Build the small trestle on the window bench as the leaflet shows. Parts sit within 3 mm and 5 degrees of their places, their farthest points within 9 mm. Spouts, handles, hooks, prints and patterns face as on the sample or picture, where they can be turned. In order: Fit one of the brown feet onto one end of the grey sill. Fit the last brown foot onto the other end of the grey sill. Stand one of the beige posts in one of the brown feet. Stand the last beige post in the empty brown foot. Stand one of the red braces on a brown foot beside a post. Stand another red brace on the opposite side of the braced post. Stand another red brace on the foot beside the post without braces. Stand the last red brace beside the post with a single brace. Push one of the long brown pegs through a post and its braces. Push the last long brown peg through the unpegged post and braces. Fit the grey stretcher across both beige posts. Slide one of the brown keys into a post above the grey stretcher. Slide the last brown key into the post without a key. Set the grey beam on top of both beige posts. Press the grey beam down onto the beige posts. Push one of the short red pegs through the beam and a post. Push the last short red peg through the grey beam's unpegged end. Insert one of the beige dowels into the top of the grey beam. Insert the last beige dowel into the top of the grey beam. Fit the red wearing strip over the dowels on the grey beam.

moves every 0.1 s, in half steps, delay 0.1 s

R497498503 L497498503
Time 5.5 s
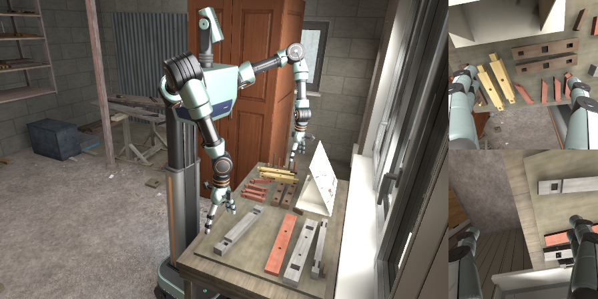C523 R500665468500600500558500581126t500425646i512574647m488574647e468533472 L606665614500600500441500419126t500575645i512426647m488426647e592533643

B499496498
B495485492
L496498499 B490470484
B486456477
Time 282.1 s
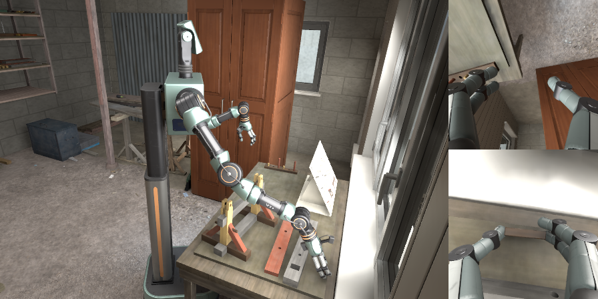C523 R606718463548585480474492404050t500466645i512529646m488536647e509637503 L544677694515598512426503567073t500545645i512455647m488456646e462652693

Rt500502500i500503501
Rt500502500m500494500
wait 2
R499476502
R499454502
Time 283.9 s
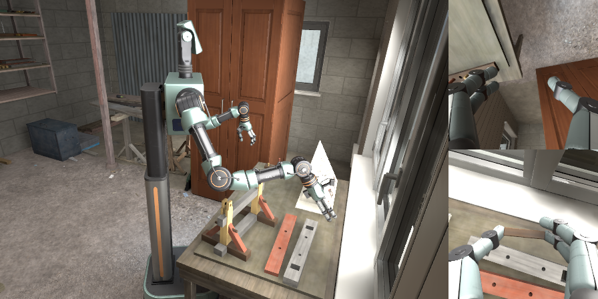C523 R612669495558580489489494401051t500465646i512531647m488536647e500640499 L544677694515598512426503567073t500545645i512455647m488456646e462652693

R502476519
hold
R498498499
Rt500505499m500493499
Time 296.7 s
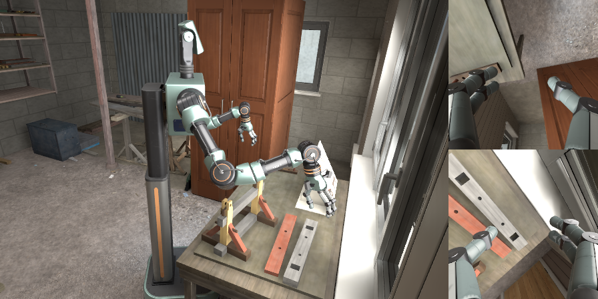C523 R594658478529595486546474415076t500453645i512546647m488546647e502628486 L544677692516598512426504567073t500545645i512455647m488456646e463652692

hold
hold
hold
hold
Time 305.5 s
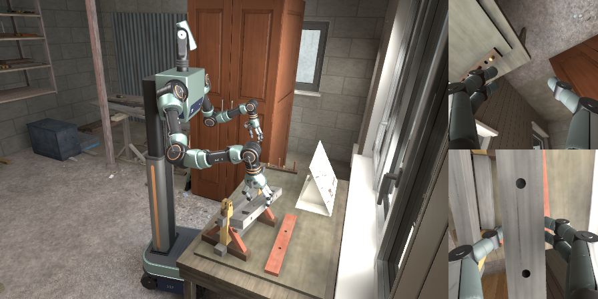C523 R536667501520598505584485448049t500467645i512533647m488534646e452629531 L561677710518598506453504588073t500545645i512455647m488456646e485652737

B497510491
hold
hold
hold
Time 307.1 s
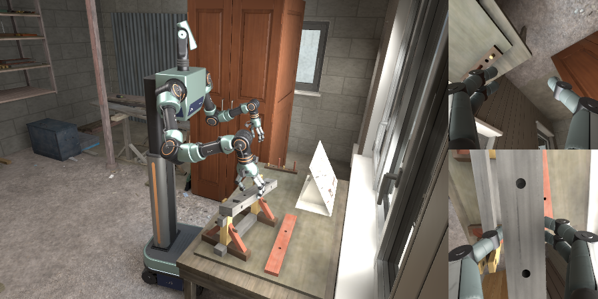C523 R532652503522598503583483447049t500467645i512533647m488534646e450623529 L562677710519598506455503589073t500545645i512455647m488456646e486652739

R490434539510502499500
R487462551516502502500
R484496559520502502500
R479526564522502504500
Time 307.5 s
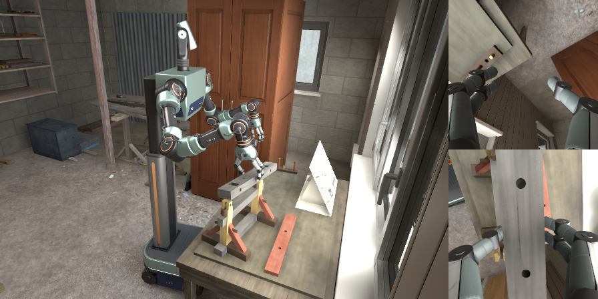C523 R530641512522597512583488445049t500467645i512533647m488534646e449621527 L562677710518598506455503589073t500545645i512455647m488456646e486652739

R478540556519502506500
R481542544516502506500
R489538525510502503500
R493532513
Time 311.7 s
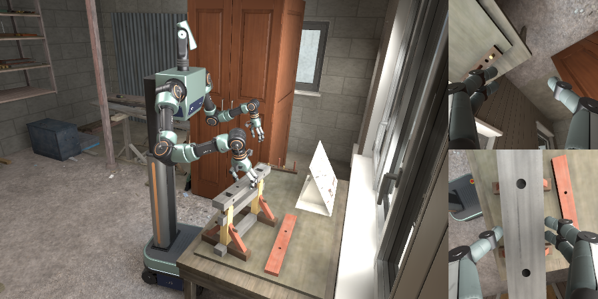C523 R526656524519595525582498443065t500459645i512541647m488541647e442626529 L562677710519598506455503589073t500545645i512455647m488456646e486652739

R498454496500502498500t500505501i500495500m500495500
R521462508501506494500t500506501i500495500m500495500
R544474521501512490500i500495500m500495500
R563478531503514488500t500505500i500495500m500495500
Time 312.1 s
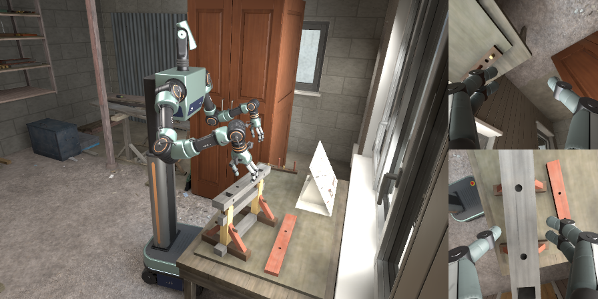C523 R529648524523594524580496440061t500461646i512539647m488539647e446625529 L562677710519598506455503589073t500545645i512455647m488456646e486652739

R569478533503516486500t500505500i500495500m500495500
R557480530501514488500t500505500i500495500m500495500
R540484522501510490500t500505500i500495500m500495500
R517490510t500505500i500495500m500495500
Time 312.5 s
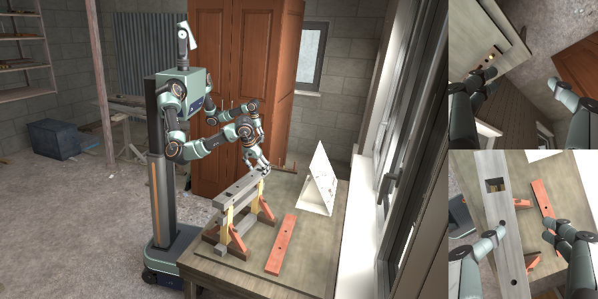C523 R543644530533591523573491432051t500466646i512534647m488534647e456629535 L563677710518598506455503589073t500545645i512455647m488456646e486652739

R504496502500502498500t500506500i500494500m500495500
Rt500506500i500494500m500495500
Rt500506500i500494500m500495500
Rt500506500i500494500m500495500
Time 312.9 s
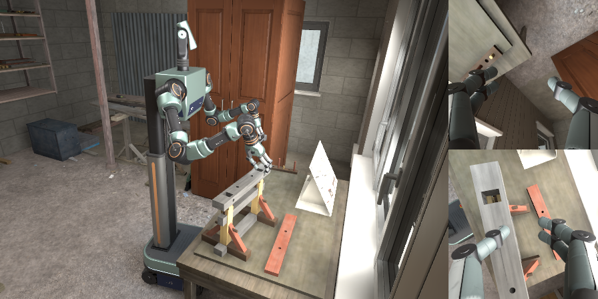C523 R544643530535591523571490431038t500473646i512527647m488529647e457629536 L562677710519598506455503589073t500545645i512455647m488456646e486652739

Rt500506500i500494500m500495500
Rt500506500i500494500m500495500
R496498502t500506500i500494500m500495500 B499499497
Rt500506500i500494500m500495500 B496497485
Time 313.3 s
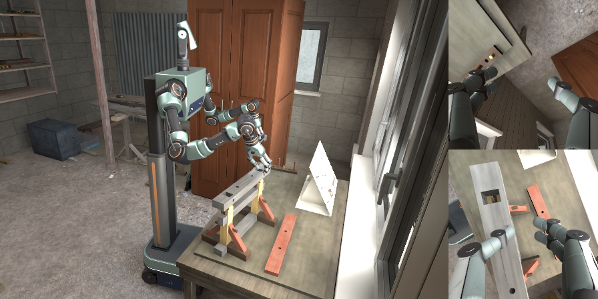C523 R544643530535591523571490431024t500480646i512520647m488523647e456629535 L562677710518598506455503589073t500545645i512455647m488456646e486652739

Rt500506500i500494500m500495500 B493493468
Rt500506500i500494500m500495500 B489489452
Ri500494500m500495500 B486487441
Rm500495500 B484486435
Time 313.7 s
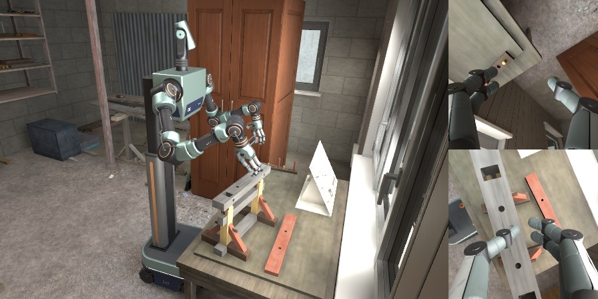C523 R526643518537591519564490423011t500488646i512514647m488517647e435629531 L564678694519598503465503594073t500545645i512455647m488456646e491652729

Rm500495500 B484486434
Rt500501499i500498499m500499499 B485487440
Rm500496500 B488490451
Rm500497500 B492494467
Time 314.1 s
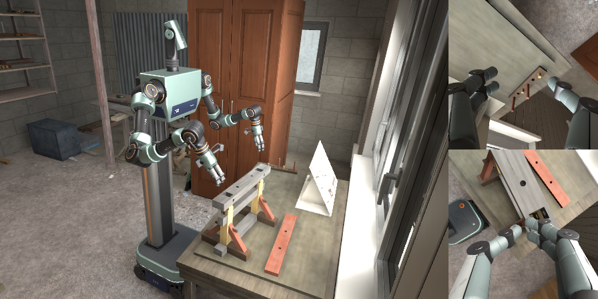C523 R489643499540591512548490413005t500489645i512510647m488513646e405629529 L559677665520598500483503598073t500545645i512455647m488456646e495652714

Rt500499500 B497498485
hold
hold
hold
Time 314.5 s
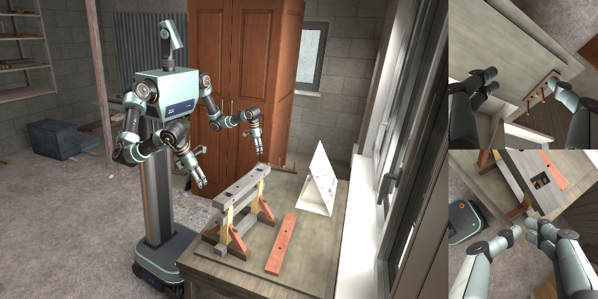C523 R482643496541591510545490411004t500489645i512509646m488510647e401629530 L558677660519598499487503599073t500545645i512455647m488456646e496652712

hold
hold
R510500498503506497500 L488500501495498503500
R532504495505512495500 L485506497486494510500
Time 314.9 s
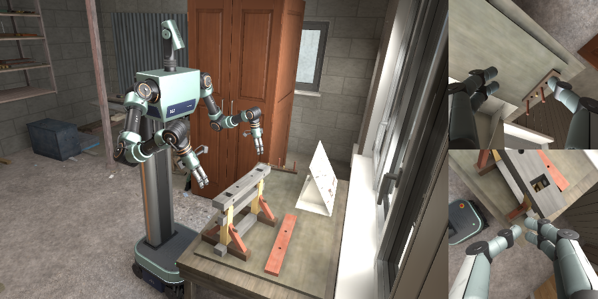C523 R482643496541591510544490411004t500489645i512509646m488510647e402629530 L558677660519598499487504599073t500545645i512455647m488456646e496652713

R552506494509516494500 L487508480479492515500
R564508491511522493500 L492506457474492519500
R569510486512526491500 L497498425470492521500
R564510485510524491500 L500492403470494521500
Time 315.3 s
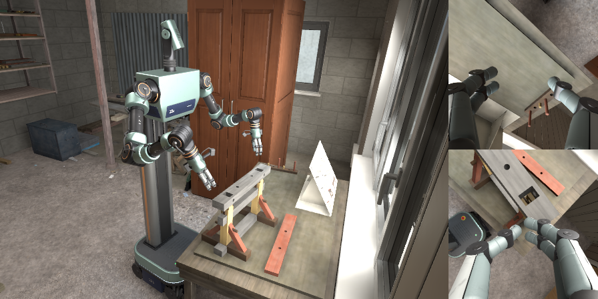C523 R494645494547588511531495405004t500489645i512509646m488510647e413631533 L555679653508598484480518596073t500545645i512455647m488456646e498651712

R549506488508518492500 L500484395474498521500
R533504492505514495500 L497478394476498520500
R514500499501508498500 L494472399477500518500
L492468399477502518500
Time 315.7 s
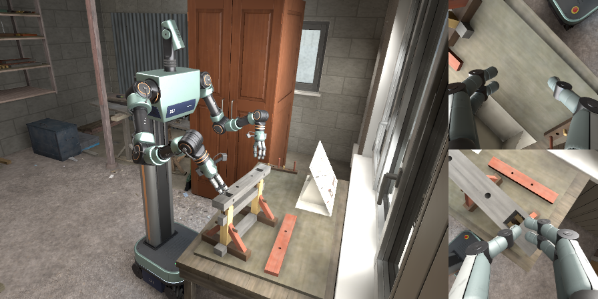C523 R504647491552585510519500402004t500489645i512509646m488510647e420631534 L555676629494594465474532591073t500545645i512455647m488456646e502653693

R497496503500500498500 L489464400479502517500
L486462405481502517500
L483458403481504515500
L484456405483506514500
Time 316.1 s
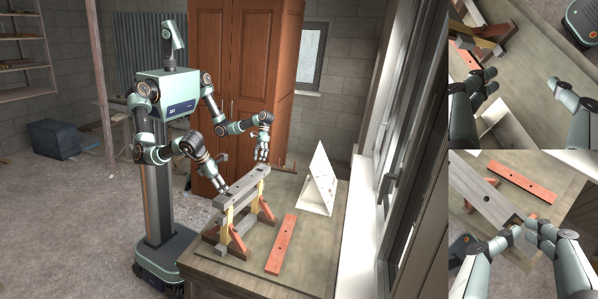C523 R504647491552585509518500402004t500489645i512509646m488510647e419631534 L553668607481586453471541586073t500545645i512455647m488456646e504650675

R499498502 L481454404485506514500
L482454406485506514500t500496500i500504500m500505501
L486454407487506513500t500495500i500505500
L490454406489506513500t500495500m500505500
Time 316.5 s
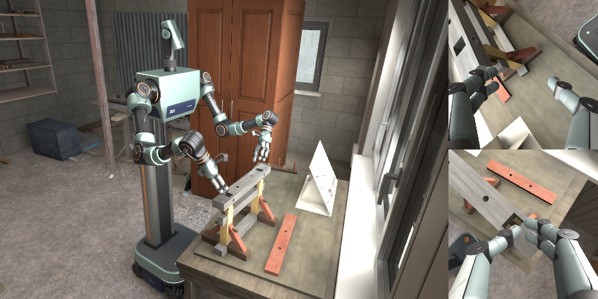C523 R504647491552585509518500402004t500489645i512509646m488510647e419631534 L549658586470578445470547583069t500544645i512457647m488458647e507642659

L492456405490506511500t500495500i500505500m500505500
L495460411492504508500t500495500i500505500m500505500
L497468429493504506500t500495500i500505500m500505500
L499478453495502505500t500495500i500505500m500505500
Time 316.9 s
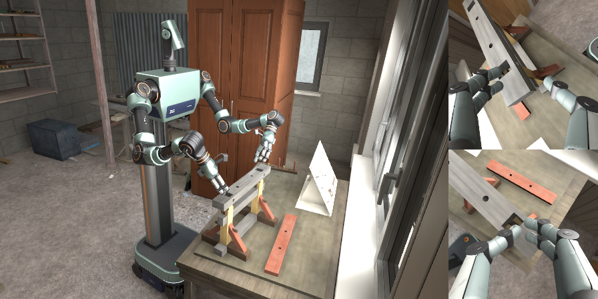C523 R504647491552585509518500402004t500489645i512509646m488510647e419631534 L547650565461571442470550581057t500537646i512463647m488464647e511631646

L499486478t500495500i500505500m500505500
L499494496498500500500t500495500i500505500m500505500
Lt500495500i500506500m500505500
Lt500495500i500506500m500505500
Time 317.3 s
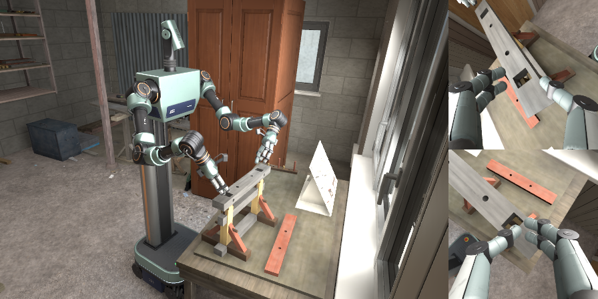C523 R504647491552585510518500402004t500489645i512509646m488510647e419631534 L547648560459570441470551581046t500532646i512468647m488470647e512628644

Lt500495500i500506500m500505500
Lt500495500i500506500m500505500
Lt500495500i500506500m500505500
L501498506t500495500i500506500m500505500
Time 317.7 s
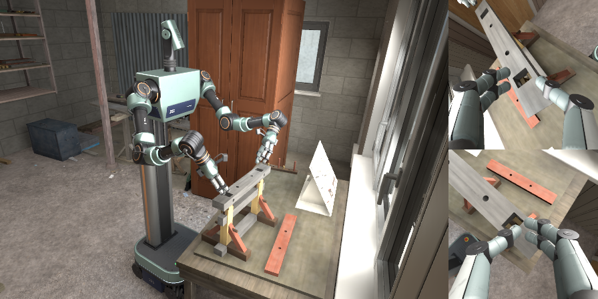C523 R504647491552585510518500402004t500489645i512509646m488510647e419631534 L547648560459570441470551581033t500526646i512475647m488475647e512628644

Lt500495500i500506500m500505500
L499498504t500495500i500506500m500505500
Lt500495500i500506500m500505500
Lt500495500i500506500m500505500
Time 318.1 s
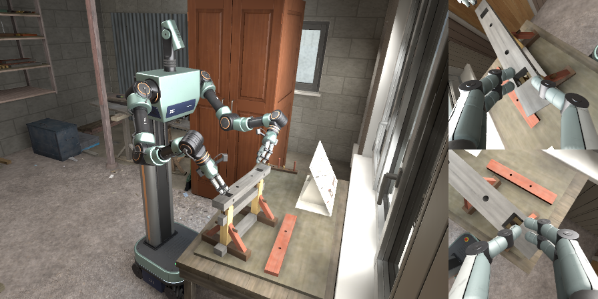C523 R504647491552585510518500402004t500489645i512509646m488510647e419631534 L548648561459570441470551580021t500519646i512482647m488481647e512629645

Lt500495500i500506500m500506500
Lt500495500i500505500m500506500
Lt500499500i500502500m500501500
Lt500496499i500504499m500503499
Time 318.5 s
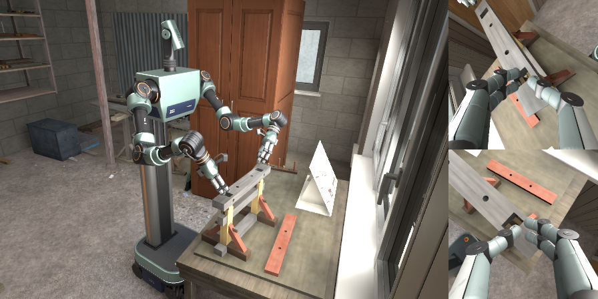C523 R504647491552585510518500402004t500489645i512509646m488510647e419631534 L548648561459570441470551581008t500513645i512489647m488488647e512629645

Lt500498499i500502499
Lt500493498i500506498m500506498
R501502504 L501502504t500490496i500509497m500509497
R501510506 L501510506t500488495i500510496m500510496
R503516505 L503514505t500504502i500496501m500497501
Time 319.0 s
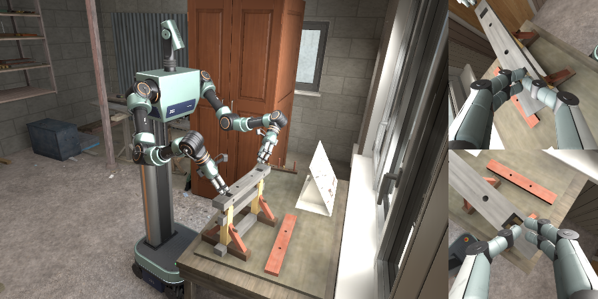C523 R504648491552585509518500402004t500489645i512509646m488510647e419631535 L548649561459570441470551581000t500505642i512496645m488495644e512629645

R503518505 L503516505i500494502
R501516506 L503514505
R499514504 L499514504m500498501
R499512502 L499512504
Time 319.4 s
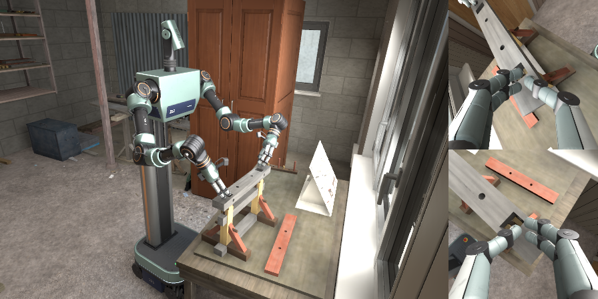C523 R505651492553585509518499402003t500489645i512509646m488509646e419633536 L549653561459570441470551581003t500511645i512491646m488490646e512629646

R497516503 L499512502m500500501
R494522501m500502501 L500516502
R494528501503502503500 L500518502
R496518499 L500518502t500504502
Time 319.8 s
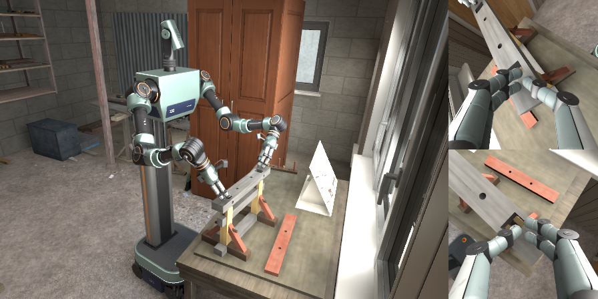C523 R504654491552585509518499402003t500489645i512509646m488508645e418633536 L549655561459569441470551580001t500508644i512491647m488490647e512630646

R496518501m500503502 L500516502t500504502
R496520501 L498516500t500505502
R498520500m500505503 L498518499t500506503
R498520500m500505503 L500518500t500507503
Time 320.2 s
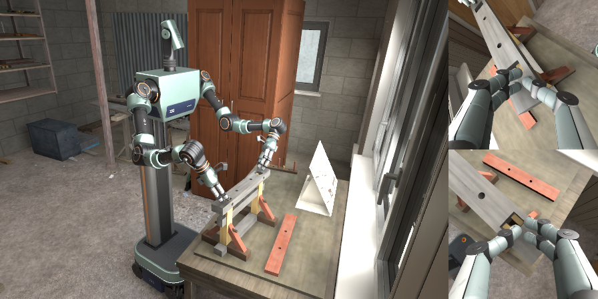C523 R503657491552585509518499402003t500489645i512509646m488508645e418634537 L548657561459569440470551580000t500506643i512491647m488490647e512630646

R500522502 L502522501t500509504
R498526500m500507504 L500522500t500509504
R498524500 L500520500t500510504
R496528501m500508504 L498520499t500511505
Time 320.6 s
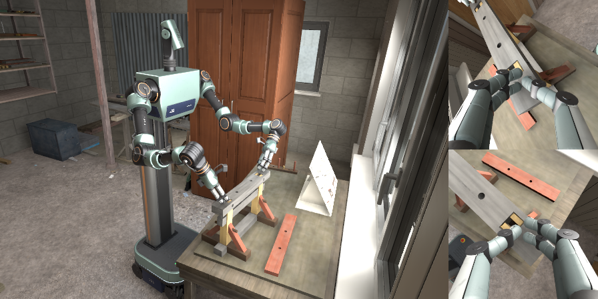C523 R504658492553585508518499402002t500489645i512509646m488507645e418634537 L549660562459569440470552580000t500505643i512491647m488490647e512630646

Rm500508504 Lt500513505
Rm500509505 Lt500515506
Rm500509505 Lt500516506
Rm500510505 L500518498t500517506
R498520500502500501500m500511506 L500512498t500519506
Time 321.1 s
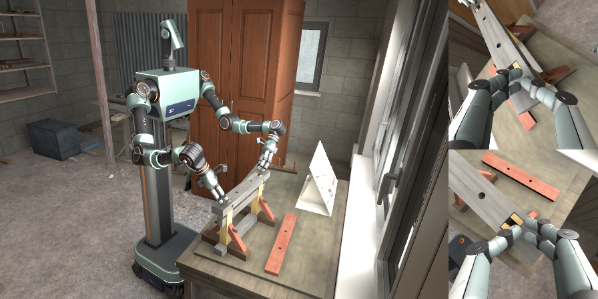C523 R504658492553584508518498402002t500489645i512509646m488507645e418635537 L549660562460569440470552580000t500505643i512491647m488490647e512630646

R499508502 L498500500500500500500t500520506
R499492502500500500500m500511506 L497482503t500520507
R499476502m500511505 L497462505t500519506
R499460502m500510504 L499444504497500497500t500523503i500492500m500492500
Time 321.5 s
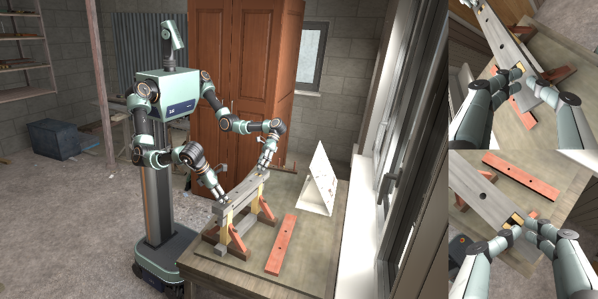C523 R504657491553585508518498402006t500489645i512509646m488515650e417635537 L549656561460569440470552580013t500521649i512491647m488490647e512631647

R499450504m500499499 L504430501492500492500t500518498i500484500m500484500
R497458505m500493496 L507432503489498488500t500503496
R497478505m500492496 L509442502489498488500t500494497
L506464501492500492500t500492498
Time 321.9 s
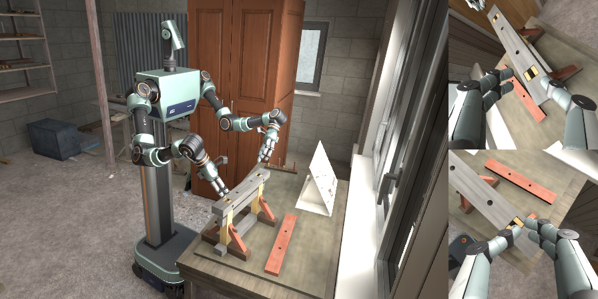C523 R504649492553584508518498402005t500489645i512509646m488512648e418632535 L550643561466568435473559576038t500531646i512476647m488476647e512630646

L504482499
L500494502
hold
hold
